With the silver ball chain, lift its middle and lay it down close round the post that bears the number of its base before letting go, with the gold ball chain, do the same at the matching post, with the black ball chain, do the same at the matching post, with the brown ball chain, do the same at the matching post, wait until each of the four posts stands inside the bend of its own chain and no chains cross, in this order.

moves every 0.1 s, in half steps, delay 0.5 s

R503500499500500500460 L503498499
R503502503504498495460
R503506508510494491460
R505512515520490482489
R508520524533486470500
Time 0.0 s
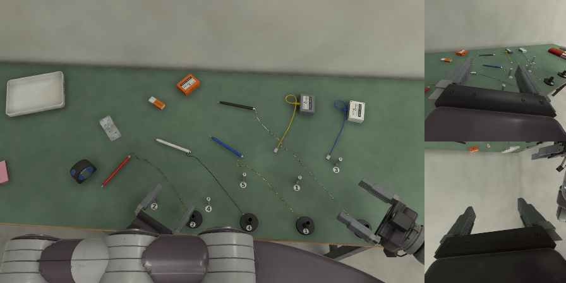C564 R579694313423506563437496423094e634624287 L477719323554506584584506446094e426649273

R510526531543480461500
R510530536547476456500
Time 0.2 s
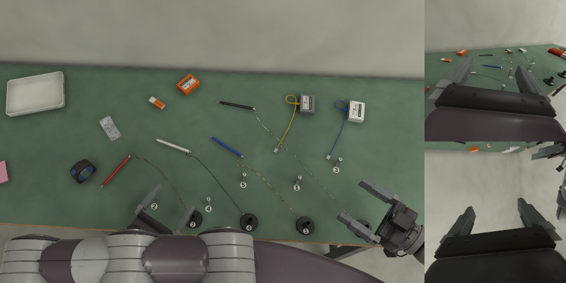C564 R579694313423507563437497423079e634624287 L477719323554506584584506446094e426649273

R509534538548476452500
R508534535550476453500
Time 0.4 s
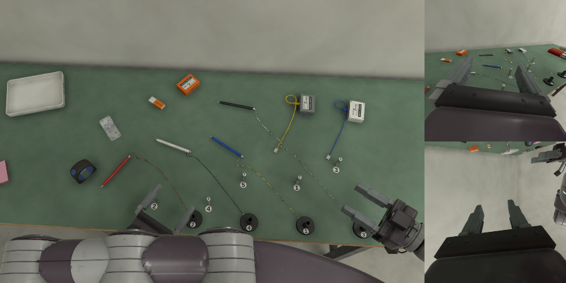C564 R579695315421507561439504421053e634624288 L477719323554506584584506446094e426649273

R508532535550478453500
R507532537551478451500
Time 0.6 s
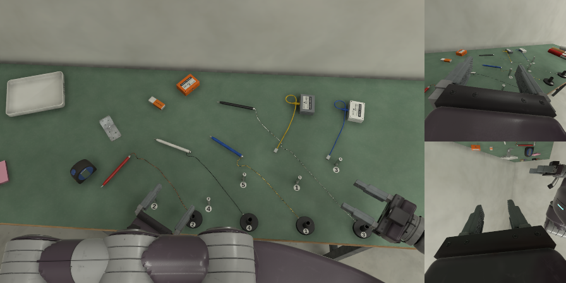C564 R580698318418509557446523419053e633625289 L477719323554506584584506446094e426649273

R506534536551476451500
R506534534551476451500
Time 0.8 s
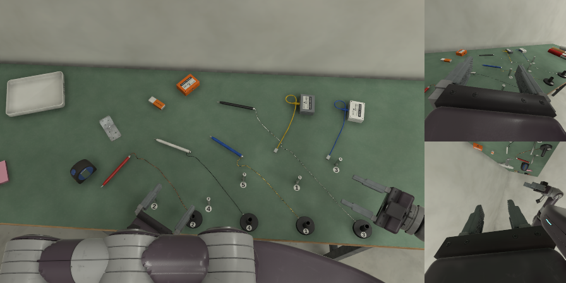C564 R581701322415514551460546421053e631625291 L477719323554507584584506446094e426649273

R506536534550478453500
R504536534550478453500
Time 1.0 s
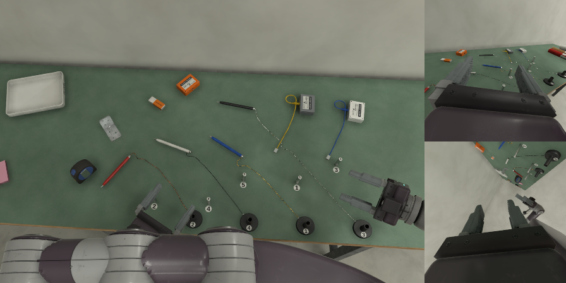C564 R581705326414520546477567429053e629626293 L477719323554507584584506446094e426649273

R503538531549476450500
R503538531549476450500
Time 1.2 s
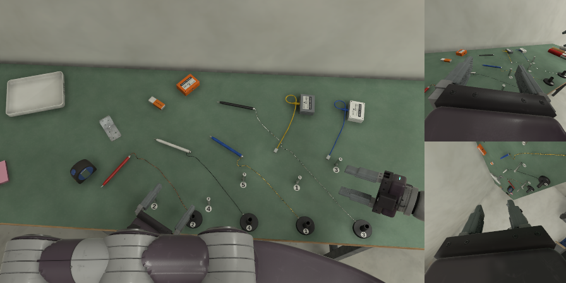C564 R582710331414529542502585447053e626626295 L477719323554507584584506446094e426649273

R501540530550476453500
R500542528550478453500
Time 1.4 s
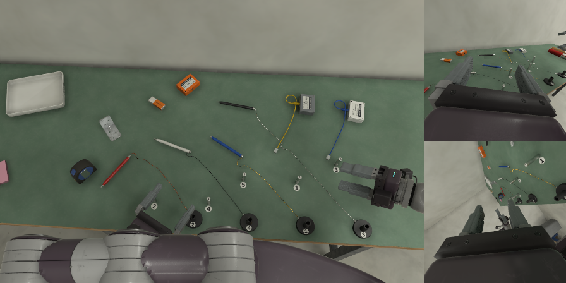C564 R582713334416534541517590460053e625627296 L477719323554507584584506446094e426649273

R501544526551478451500
R499546525551476451500
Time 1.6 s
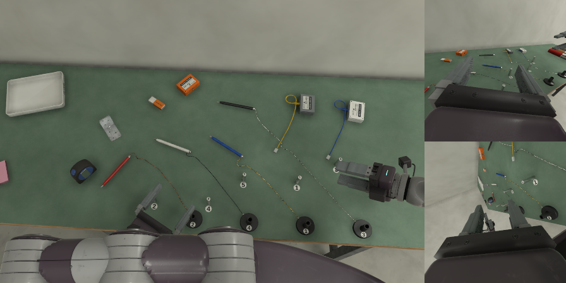C564 R582717338419542541537591480053e623628297 L477719323554507584584506446094e426649273

R499548525550476453500
R500550523550478453500
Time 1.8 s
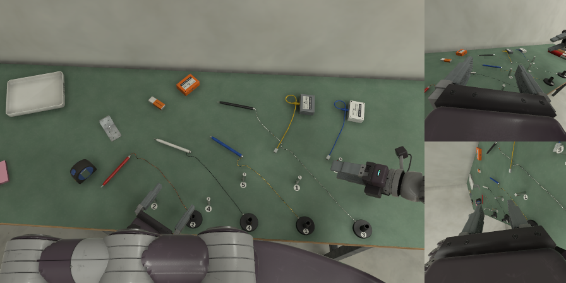C564 R582723342424550542557582507053e619629298 L477719323554507584584506446094e426649273

R499548521546480458500
R500542517539482464500
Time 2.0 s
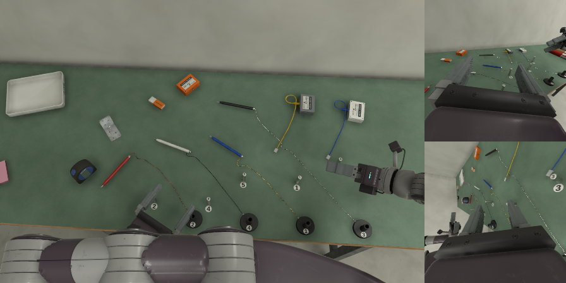C564 R582727345428553545567571522053e617631298 L477719323554507584584506446094e426649273

R500532511530488471500
R502522507520492480500
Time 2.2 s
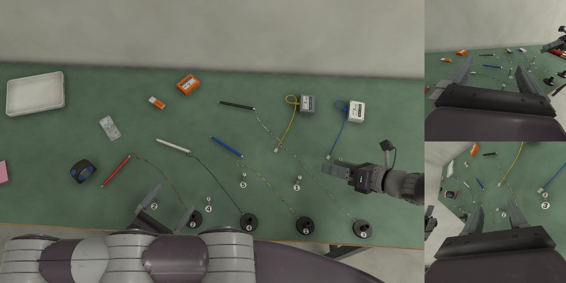C564 R582732348434557549575551542053e614633298 L477719323554507584584506446094e426649273

R501512503511496489500
hold
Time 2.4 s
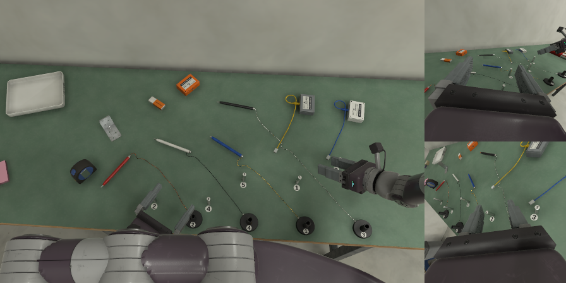C564 R581738351440558554578529556053e612638298 L477719323554507584584506446094e426649273

hold
hold
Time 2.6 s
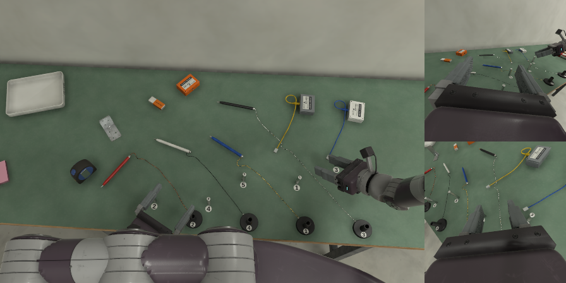C564 R581743353444558559576507565053e609645297 L477719323554507584584506446094e426649273

hold
hold
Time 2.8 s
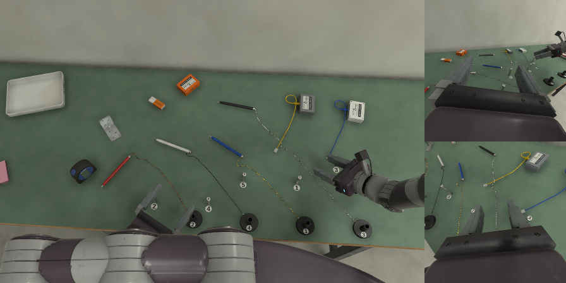C564 R581744354445558561575501566053e608646297 L477719323554507584584506446094e426649273

R503500499
hold
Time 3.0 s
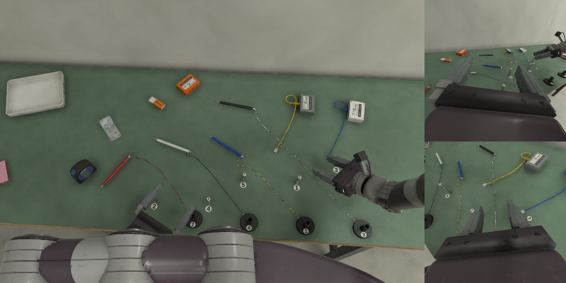C564 R581744354446558561575500566053e608646297 L477719323554506584584506446094e426649273

R503498499
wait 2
R501500498502500501460
R494510504502500501460
R486524510500500500476
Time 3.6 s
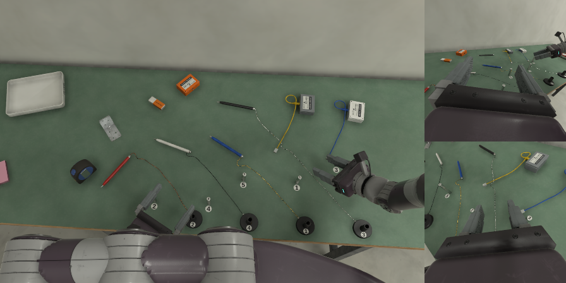C564 R581744354446558561575500566053e608646297 L477719323554506584584506446094e426649273

R477536515
R474544518
R479544516
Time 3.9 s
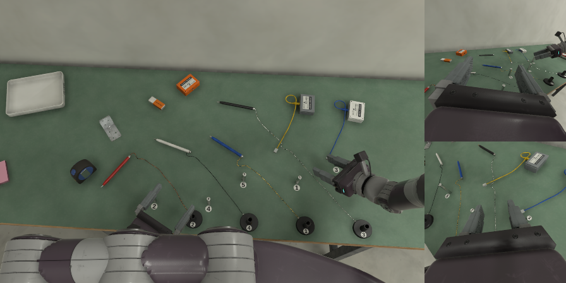C564 R581744354446558561575500566051e608646296 L477719323554506584584506446094e426649273

R483540511
R489534507
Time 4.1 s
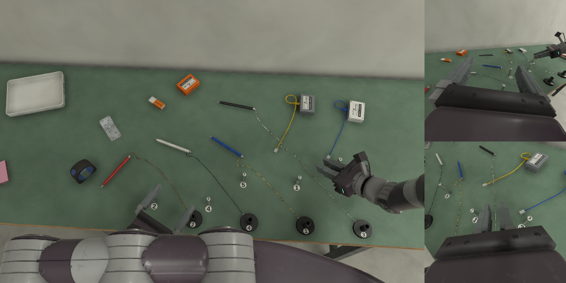C564 R580746354446557561575500566011e607649298 L477719323554506584584506446094e426649273

R494528504
R499520502
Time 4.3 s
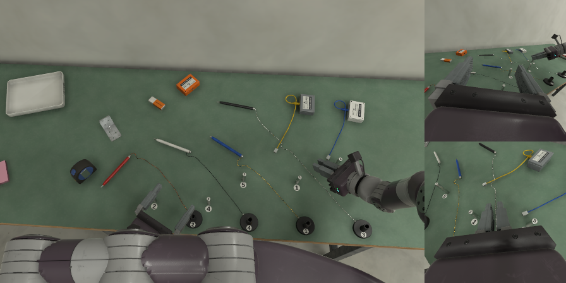C564 R578749356446558561575500566012e606651298 L477719323554507584584506446094e426649273

R500514500
hold
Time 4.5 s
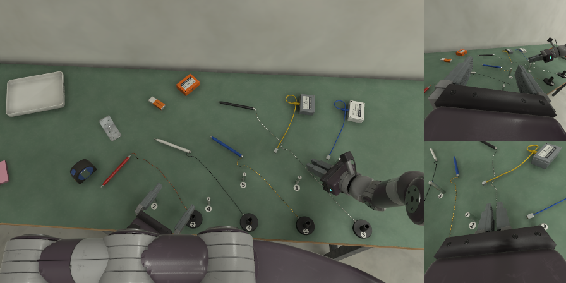C564 R575756358446558561575500566012e603659300 L477719323554507584584506446094e426649273

hold
hold
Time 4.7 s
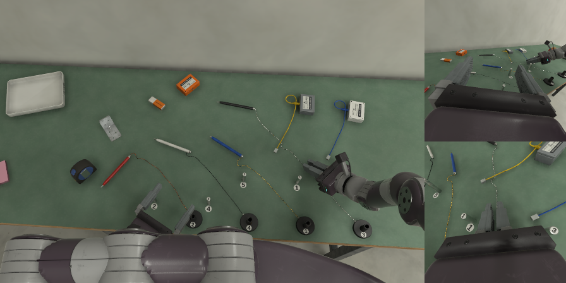C564 R574759359446558561575500566012e603662301 L477719323554507584584506446094e426649273

R501504498500500500494
hold
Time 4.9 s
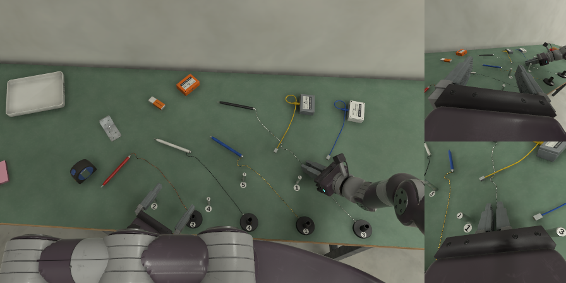C564 R573761359446557561575500566012e603664301 L477719323554507584584506446094e426649273

R503506499
R504502500
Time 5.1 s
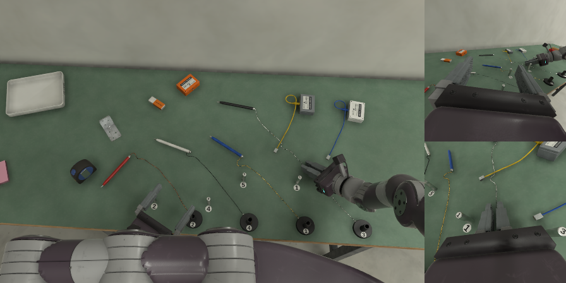C564 R573761359446557562575500566012e602664301 L477719322554506584584506446094e426649273

R506492500498502499500
R511476498
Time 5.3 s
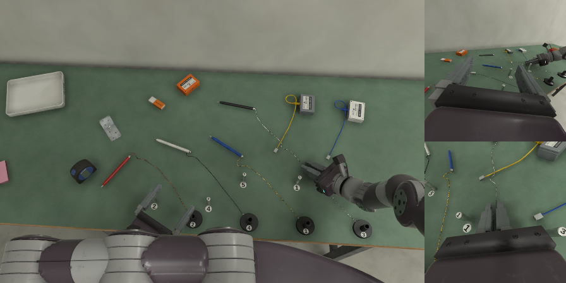C564 R573761359446557562575500566012e602664301 L477719323554506584584506446094e426649273

R521452491500502500500
R526438482500504500500
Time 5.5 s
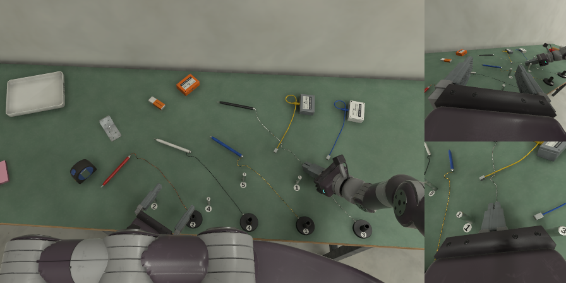C564 R573761359446557562575500566002e603664301 L477719322554506584584506446094e426649273

R535434475500504500500
R545440472
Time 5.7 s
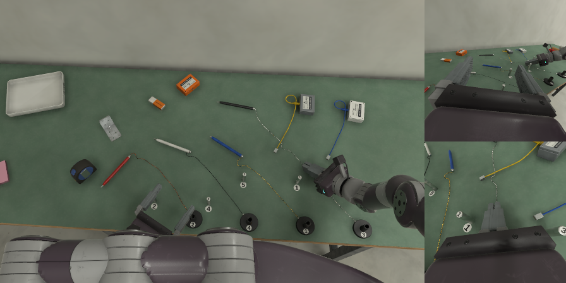C564 R573761359446557562575500566002e603664301 L477719322554506584584506446094e426649273

R556454481500504500500
R565470499
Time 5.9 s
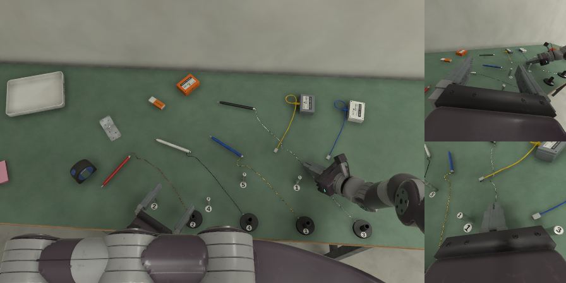C564 R575758359446557562576500565002e604658300 L477719323554507584584506446094e426649273

R562496523499504502500
R557518543499504502500
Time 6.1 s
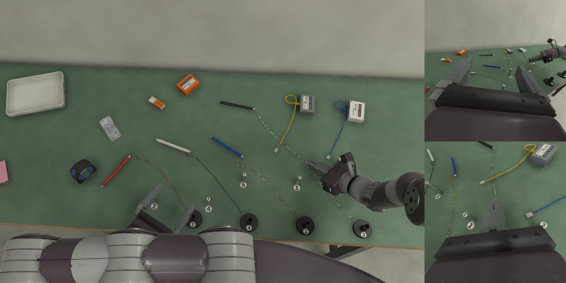C564 R577752357447557563576500564002e605655299 L477719323554506584584506446094e426649273

R550522549500504500500
R541518543
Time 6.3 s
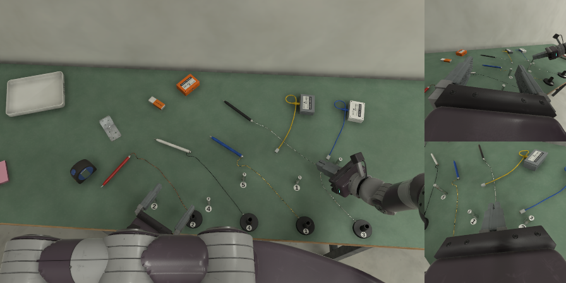C564 R583745353449557564577499563002e609646295 L477719323554506584584506446094e426649273

R531510531501504498500
R521504519
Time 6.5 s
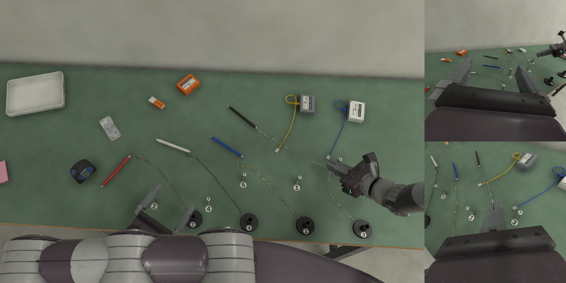C564 R589742353449557564578499562002e612645295 L477719323554506584584506446094e426649273

R512500509
hold
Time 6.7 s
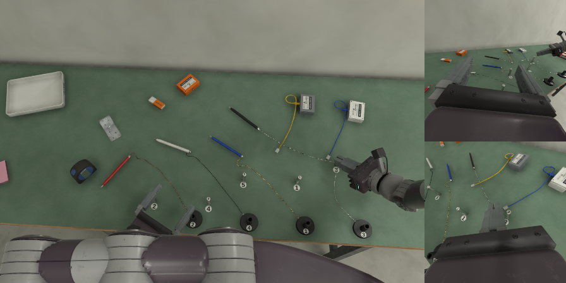C564 R595744358450557565579500561002e615648297 L477719323554506584584506446094e426649273

hold
hold
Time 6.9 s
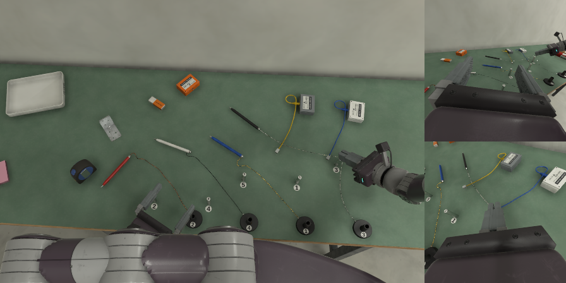C564 R599746363450557565580500561002e618651299 L477719323554507584584506446094e426649273

hold
hold
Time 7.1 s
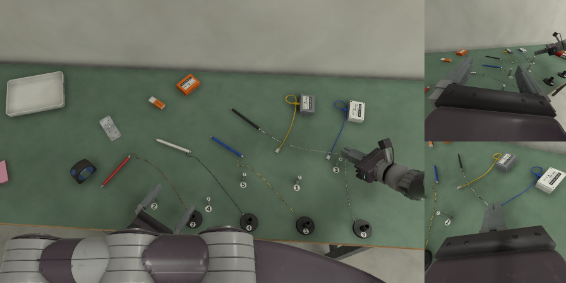C564 R601747366451557566580500560002e618652299 L477719323554507584584506446094e426649273

hold
hold
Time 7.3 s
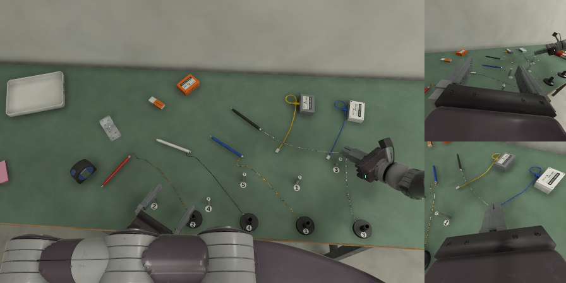C564 R602747366451557566580500559002e619653300 L477719323554507584584506446094e426649273

hold
R504512501
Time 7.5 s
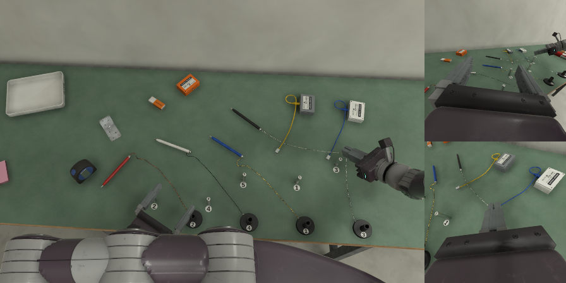C564 R602747366452558566580500559002e619653300 L477719323554507584584506446094e426649273

R507526503
R509542505
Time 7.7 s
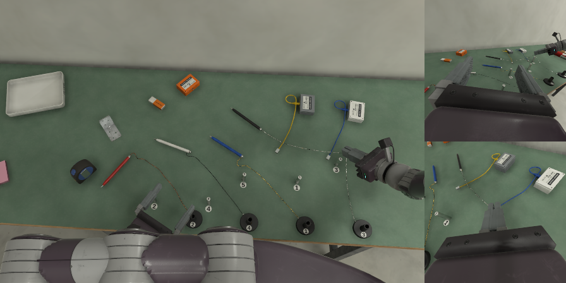C564 R602747366452558566580500559002e618653300 L477719323554507584584506446094e426649273

R511552506
R507544503
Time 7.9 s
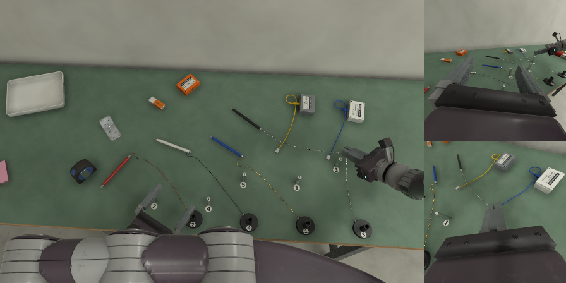C564 R602747366452558566580499559002e618653300 L477719323554507584584506446094e426649273

R504530500
R503516499
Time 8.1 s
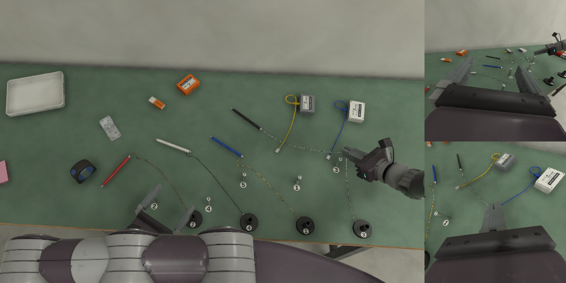C564 R602748366452558566580499559002e619654300 L477719323554506584584506446094e426649273

R503508499500500500509
hold
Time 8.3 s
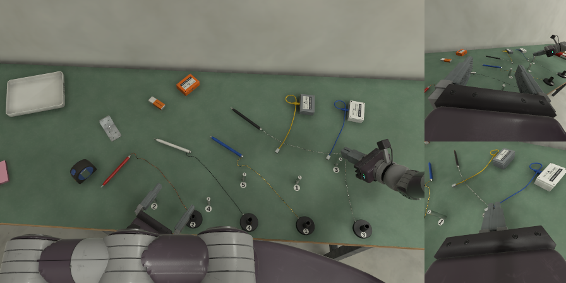C564 R603753367451557566580500560002e619658301 L477719323554507584584506446094e426649273

hold
R501498498
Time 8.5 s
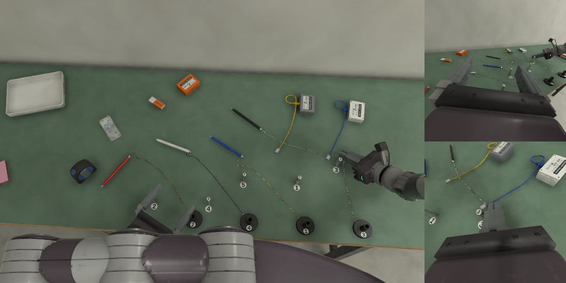C564 R603759368451557566580500560002e620665301 L477719323554507584584506446094e426649273

hold
hold
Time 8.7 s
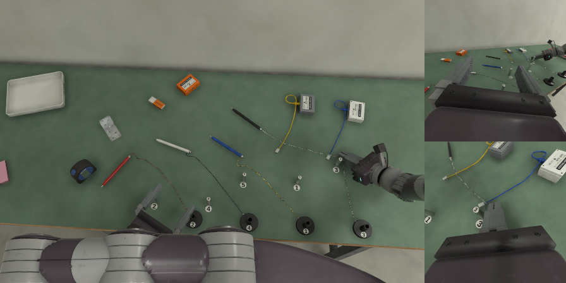C564 R603760368451557566580500560004e620666301 L477719323554507584584506446094e426649273

R501480498
R501458498
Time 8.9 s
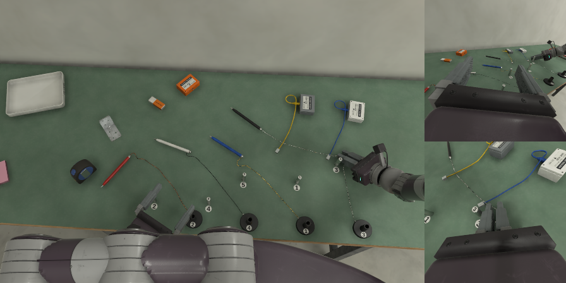C564 R604760368451557566580500560011e620666301 L477719323554507584584506446094e426649273

R499430497 L501498498
R491412495500498500529
R462422481500496500500
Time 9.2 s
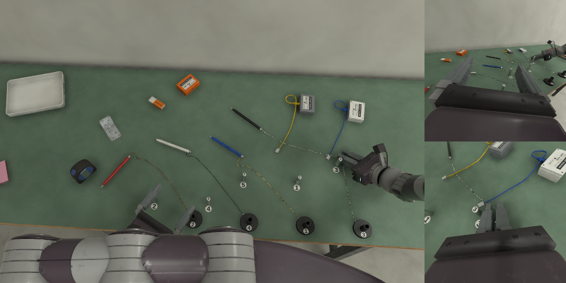C564 R603760368451557566580500560011e620666301 L477719323554507584584506446094e426649273

R433446468498492499500
R413474459498490499500
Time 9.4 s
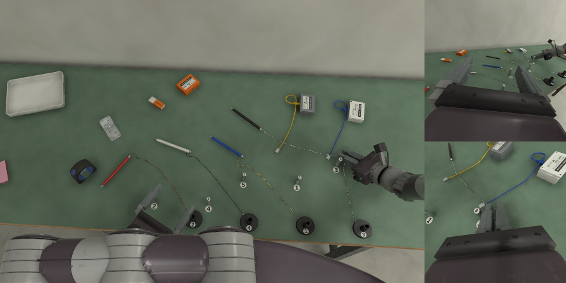C564 R603758368451557566580500559011e620665301 L477719323554507584584506446094e426649273

R404494455497488501500
R401506452497486501500
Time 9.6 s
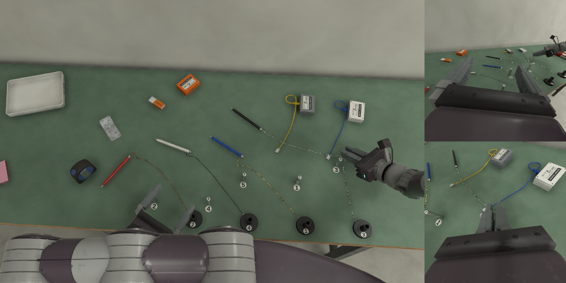C564 R603749368452558566581499559011e619658301 L477719323554506584584506446094e426649273

R401510452498488499500
R399512449498488499500
